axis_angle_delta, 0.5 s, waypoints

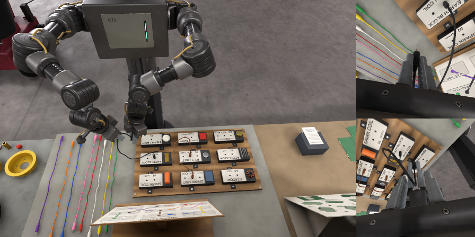R 566 -40 305, -27 26 -93, -70 -71 0, 31. L 534 3 214, 16 -22 -96, 82 58 0, 11. Base. Camera 1060 174 1032, -61 3 -79, 5 100 0

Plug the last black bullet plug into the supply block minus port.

right position: -0.2 -5.1 -0.1; rotation: -0.10 -0.52 0.85 6.1; gripper: 4.4
left position: -3.1 6.9 -0.6; rotation: -0.32 -0.06 -0.95 9.0; gripper: 0.0
base: 0.0 0.0 0.0
